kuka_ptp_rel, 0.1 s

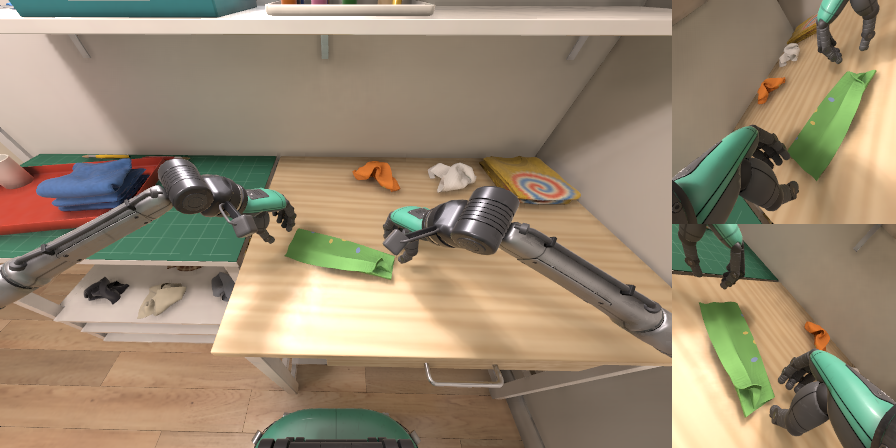R joints 42 52 -41 134 37 -81 42, 454 -129 75, 3 0 -100, 95 30 3, 31, tips 15 24 124, 21 70 125, 4 70 125, -13 71 122, -28 72 109. L joints 56 56 -50 120 60 -63 12, 503 130 74, 6 -1 -100, -75 66 -5, 32, tips 15 -24 125, 21 -70 125, 4 -70 126, -13 -70 121, -27 -72 109. Torso joints 192. Base. Head 0 36. Camera 169 0 457, 68 0 -73, 0 -100 0

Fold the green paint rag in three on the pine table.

R: PTP_REL {A1 0.57, A2 0.59, A3 0.40, A4 -1.47, A5 3.79, A6 2.06, A7 -4.85}
R: GRIP(32.6)
R: SET_thumb({thumb_x -0.2, thumb_y -1.3, thumb_z 0.0})
R: SET_middle({middle_x 0.0, middle_y 0.9, middle_z 0.0})
L: PTP_REL {A1 0.65, A2 -0.65, A3 0.05, A4 -2.12, A5 3.63, A6 0.01, A7 -5.43}
L: GRIP(32.5)
L: SET_thumb({thumb_x 0.8, thumb_y 1.6, thumb_z 0.0})
